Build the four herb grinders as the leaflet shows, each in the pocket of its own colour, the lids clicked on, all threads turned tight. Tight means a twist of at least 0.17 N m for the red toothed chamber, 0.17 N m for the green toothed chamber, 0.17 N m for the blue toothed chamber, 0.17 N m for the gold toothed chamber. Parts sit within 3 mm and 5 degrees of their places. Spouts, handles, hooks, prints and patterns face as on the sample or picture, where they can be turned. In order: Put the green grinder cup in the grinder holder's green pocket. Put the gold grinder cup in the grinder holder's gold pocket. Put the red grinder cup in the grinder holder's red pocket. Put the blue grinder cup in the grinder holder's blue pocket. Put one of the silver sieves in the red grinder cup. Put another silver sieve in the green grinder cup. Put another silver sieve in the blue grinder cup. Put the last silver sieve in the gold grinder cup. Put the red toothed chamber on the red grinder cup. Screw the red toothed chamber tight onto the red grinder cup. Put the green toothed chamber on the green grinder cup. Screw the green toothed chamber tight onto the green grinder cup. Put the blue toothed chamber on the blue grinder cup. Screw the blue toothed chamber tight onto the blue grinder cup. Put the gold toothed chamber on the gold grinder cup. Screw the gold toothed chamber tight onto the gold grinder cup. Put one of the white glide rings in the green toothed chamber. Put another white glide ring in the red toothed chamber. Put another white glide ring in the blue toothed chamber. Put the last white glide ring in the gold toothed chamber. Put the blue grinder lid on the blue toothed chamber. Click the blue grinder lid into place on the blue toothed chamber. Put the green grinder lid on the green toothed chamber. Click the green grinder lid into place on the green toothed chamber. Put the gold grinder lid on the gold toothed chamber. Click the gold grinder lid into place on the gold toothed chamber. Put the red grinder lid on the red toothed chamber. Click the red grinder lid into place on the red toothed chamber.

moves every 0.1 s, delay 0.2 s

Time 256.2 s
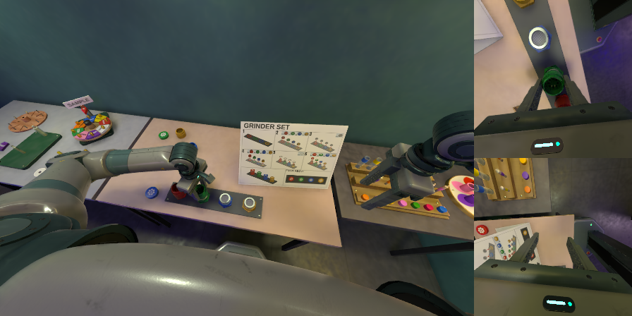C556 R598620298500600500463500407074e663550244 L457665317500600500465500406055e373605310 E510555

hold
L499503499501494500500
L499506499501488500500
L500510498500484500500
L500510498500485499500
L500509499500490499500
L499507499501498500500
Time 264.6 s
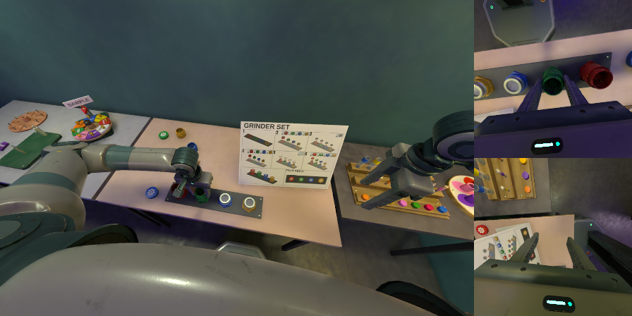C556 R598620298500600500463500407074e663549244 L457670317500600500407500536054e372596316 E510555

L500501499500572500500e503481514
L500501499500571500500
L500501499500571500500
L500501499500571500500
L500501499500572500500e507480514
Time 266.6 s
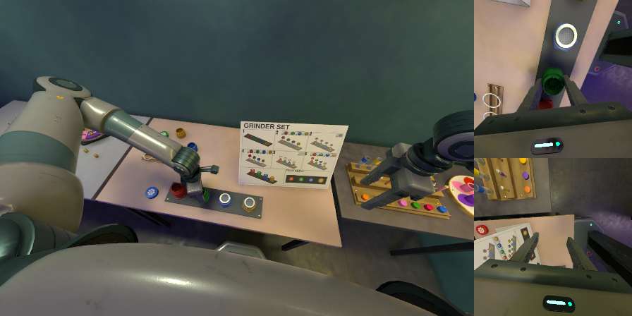C556 R598620298500600500463500407074e663549244 L457670317500600500517500401054e384563336 E510555

hold
L500501499500482500510
L500501499500463500509
L500501499500444500500
L499500499501435500500
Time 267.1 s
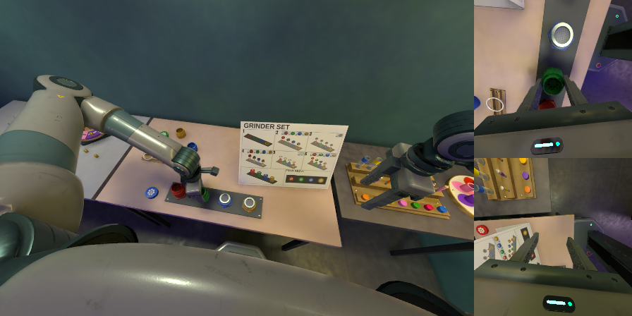C556 R598620298500600500463500407074e663550244 L457670317500600500526500403064e383566335 E510555

L499499499501430500500
L499499499501429499500e488522486
L499499500500429499500
L499500500500429499500
L499500500500429500500
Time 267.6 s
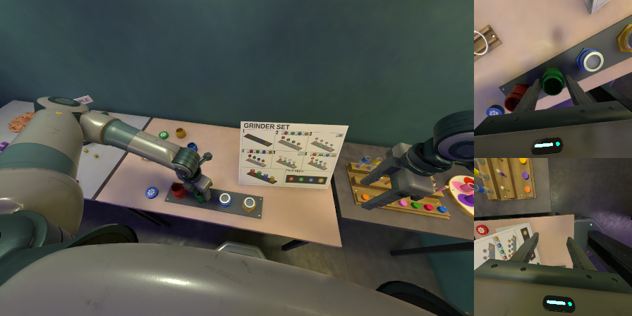C556 R598620298500600500463500407074e663550244 L457670317500600500596500472063e377576329 E510555

L500500499500428500500e494520488
L500499499500428500500
L500499499501429499500
L499500499501429499500e495518487
L499500499500429500500
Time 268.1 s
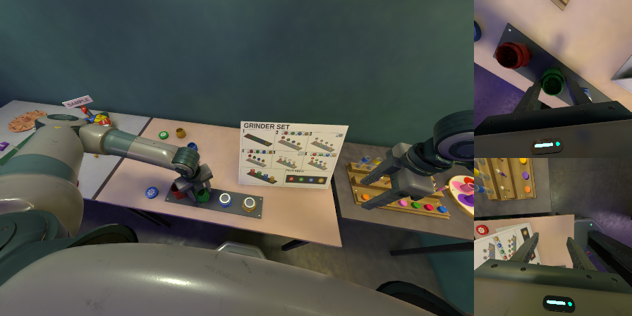C556 R598620298500600500463500407074e663549244 L457670317500600500559500581063e374586323 E510555

L499499499500428500500
L500499499500428500500
L500499499501429500500e498518488
L500500499501429500500
L500500499501429499500
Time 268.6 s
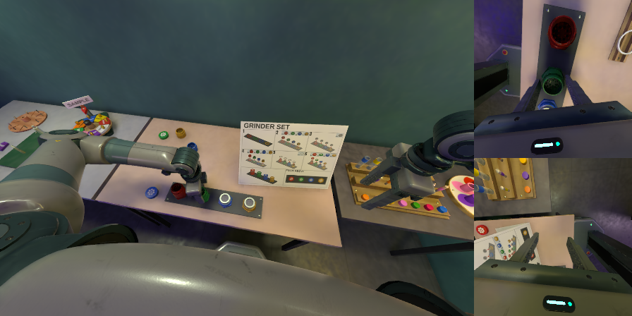C556 R598620298500600500463500407074e663549244 L457670317500600500464500593063e373594317 E510555

L499500499500428499500e499518486
L499499499500428500500
L499499500500429500500
L500500499500429500500e502519487
L499500499500429500500
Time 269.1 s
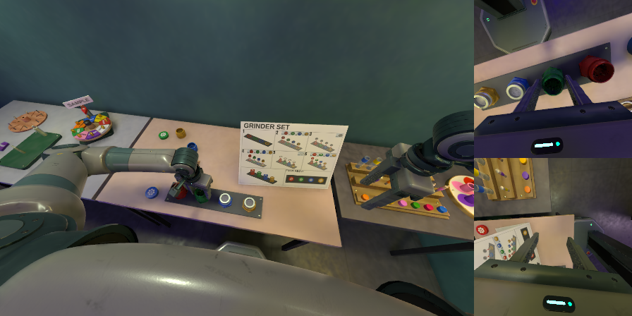C556 R598620298500600500463500407074e663550244 L457670317500600500400500509063e372603311 E510555

L499500499500429500500
L499499499500430500500
L500499499500435500500e505519486
L500499499500445500500
L499500500501465501500
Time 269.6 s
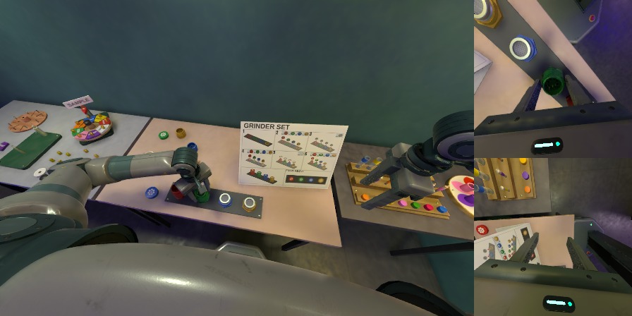C556 R598620298500600500463500407074e663550244 L457670317501600500455500411063e373612304 E510555

L499500499501486500487
L499500499500513500500
L500499499500535500500
L500500499500554500500e498482516
L500500499500564500494
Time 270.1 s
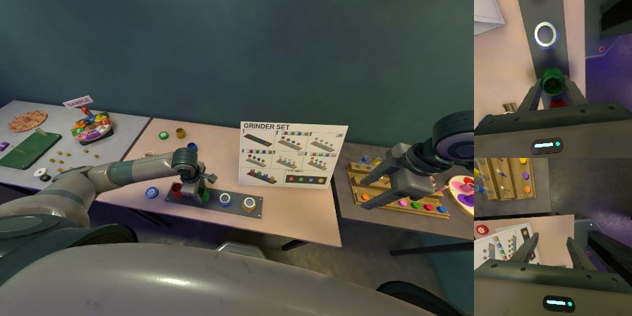C556 R598620298500600500463500407074e663550244 L457670317500600500467500406054e374613303 E510555

L500500499500569500500
L500500499500571500500
L500500499500572500500e499479516
L500500499500572500500
L500500499500571500500
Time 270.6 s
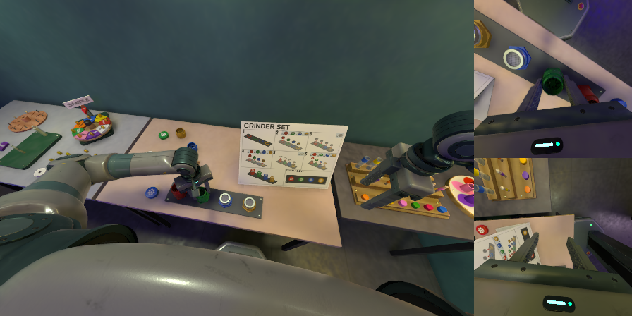C556 R598620298500600500463500407074e663550244 L457670317500600500402500482055e373604310 E510555

L500500499500571500500e499480515
L500500499500571500500
L500500499500572500500
L500500499500572500500
L500500499500572500500e502481513
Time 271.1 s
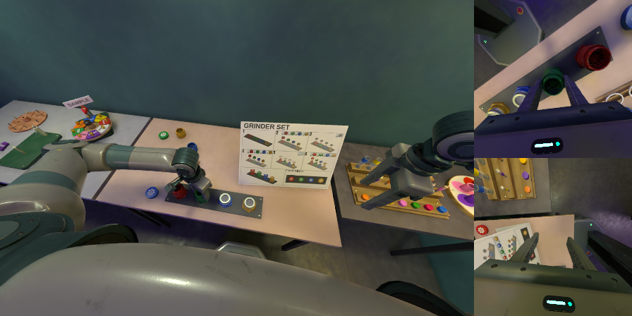C556 R598620298500600500463500407074e663550244 L457670317500600500431500573055e373595317 E510555

L500500499500571499500
L500500499500571500500
L500500499500571500500e505480514
L500500499500572500500
L500500499500572500500
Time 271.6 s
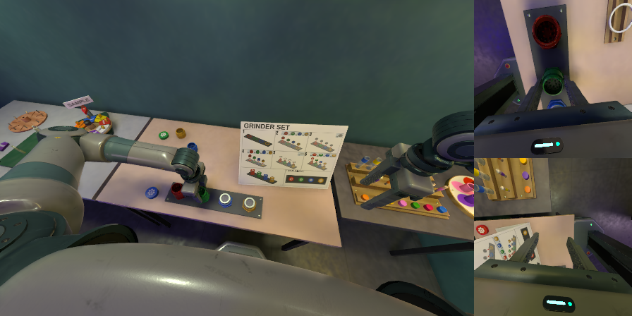C556 R598620298500600500463500407074e663550244 L457671317500600500535500594055e374587322 E510555

L500501499500571500500
L500501499500571500500e508480514
L500501499500571500500
L500501499500572500500
L500501499500572500500e511478514
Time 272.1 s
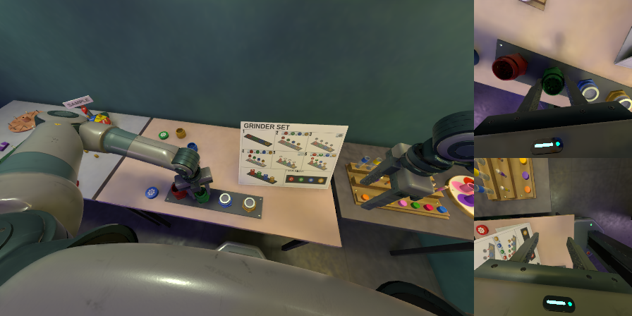C556 R598620298500600500463500407074e663550244 L457671317500600500599500510055e377578328 E510555

L500501499500572500500
L500501499500570500500
L500501499500564500500e514478514
L500501499500555500500
L500501499500536500500
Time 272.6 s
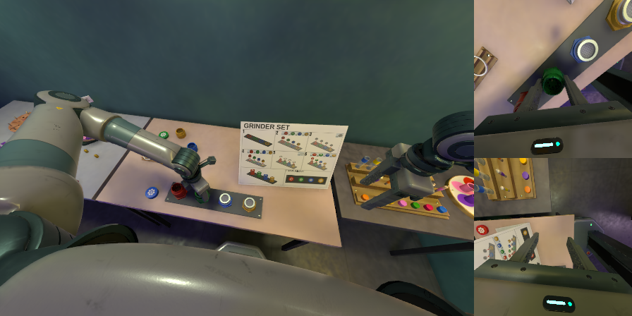C556 R598620298500600500463500407074e663550244 L457671317500600500554500416055e382568334 E510555

hold
hold
hold
hold
L500501499500476500510
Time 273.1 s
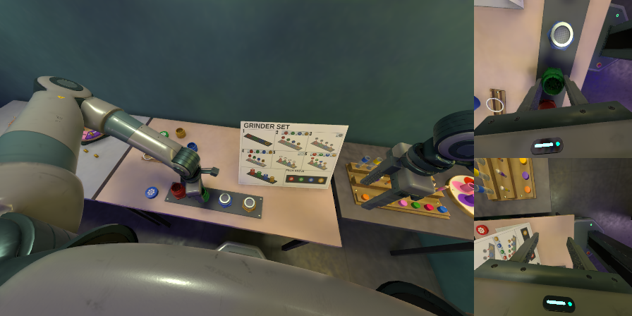C556 R598620298500600500463500407074e663549244 L457670317500600500515500401055e384564336 E510555

L500500499500452500509
L500500500500435500500e487524487
L499499500500430499500
L499499500501429499500e488521486
L499500499500428500500
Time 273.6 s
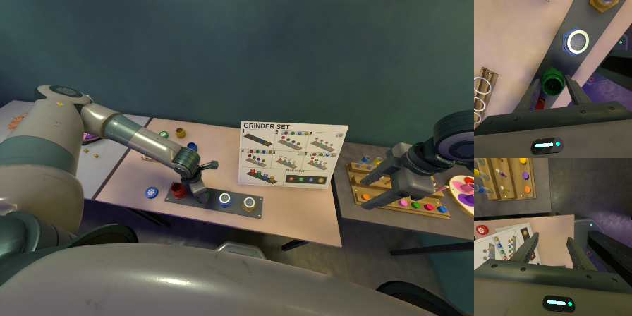C556 R598620298500600500463500407074e663549244 L457671317500600500566500425064e380571332 E510555

L500499499500429500500
L499500499500429500500
L499499499501429500500e493520488
L499499499501428499500
L500499500501428499500
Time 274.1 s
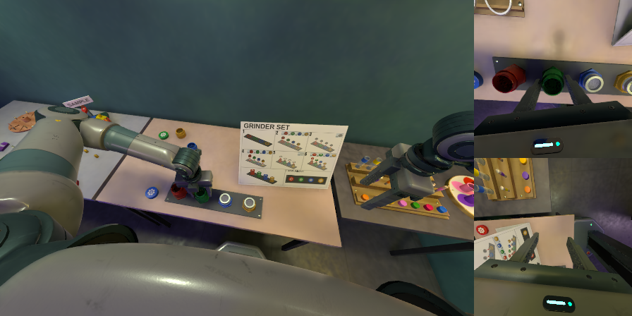C556 R598620298500600500463500407074e663550244 L457671317500600500597500526064e376582326 E510555

L499500499500429499500e494518487
L499500499500430500500
L500499499500435500500
L500499499500455500500
L500499499500482500487
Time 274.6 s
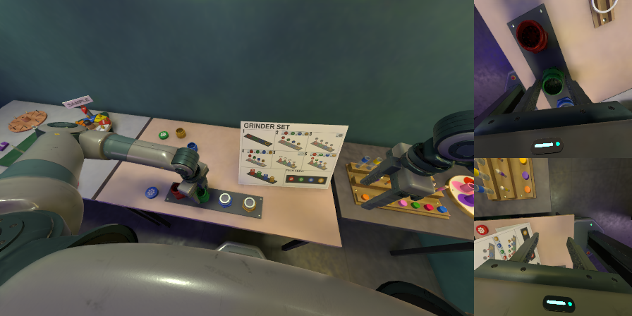C556 R598620298500600500463500407074e663549244 L457670317500600500511500599064e373590320 E510555

L499500499501517500500
L500500499500545500500e503486510
L500500499500563500500
L500500499500570500493
L500500499500571500504e505481513
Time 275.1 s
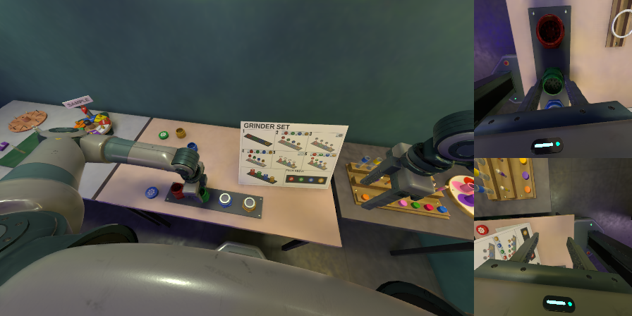C556 R598620298500600500463500407074e663549244 L457670317500600500526500597055e374588322 E510555

L500500500500571500500
L500500500500571500500e507477515
L500500499500572500500
L500500499500573500500
L500501499500573500500
